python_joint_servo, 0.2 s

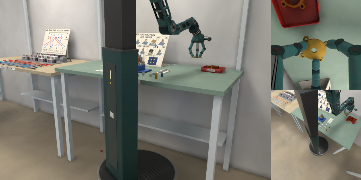R joints -14 24 80 -19 -69 -151, 572 85 965, 1 0 -100, -97 25 -1, 47, tips 0 -29 151, 30 17 152, -28 16 152. Torso joints 827. Base. Camera -715 -1142 1166, 50 82 -26, 85 -52 0
arm.servo_j([-0.238, 0.423, 1.401, -0.330, -1.196, -2.630])
arm.gripper.move(0.047)
arm.move_thumb(0.000, -0.029, 0.151)
arm.move_index(0.030, 0.017, 0.152)
arm.move_middle(-0.028, 0.016, 0.152)
torso.move(0.827)
base.move(0.000, 0.000, 0.000)

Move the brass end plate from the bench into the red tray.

arm.servo_j([-0.126, 0.527, 1.330, -0.243, -1.197, -2.781])
arm.gripper.move(0.032)
arm.move_thumb(0.000, -0.024, 0.150)
arm.move_index(0.019, 0.010, 0.149)
arm.move_middle(-0.018, 0.010, 0.149)
